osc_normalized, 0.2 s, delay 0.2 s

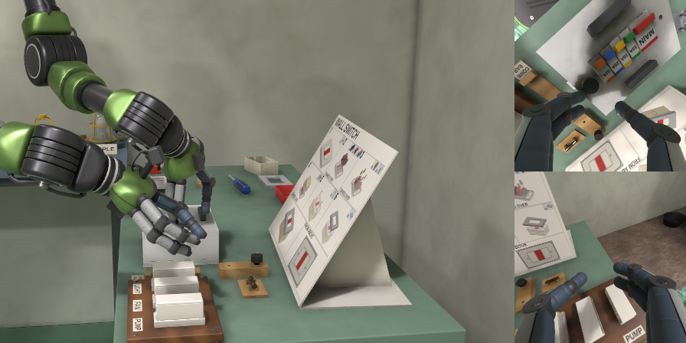R 601 -221 143, 82 0 -57, 0 -100 0, 37, tips 0 -28 145, 12 27 146, -12 26 146. L 531 35 100, 11 25 -96, 39 88 27, 41, tips 0 30 145, 12 -28 146, -12 -29 147. Base. Camera 887 -1170 468, -19 96 -22, 98 20 2

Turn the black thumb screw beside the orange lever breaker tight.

[0.001, -0.003, -0.001, 0.000, 0.000, 0.000, 0.40, 0.000, 0.000, 0.000, 0.000, 0.000, 0.000, 0.000, 0.000, 0.000, -0.144, 0.080, -0.001, 0.000, 0.000, 0.000, 0.33, 0.000, 0.000, 0.000, 0.000, 0.000, 0.000, 0.000, 0.000, 0.000, 0.000, 0.000, 0.000]
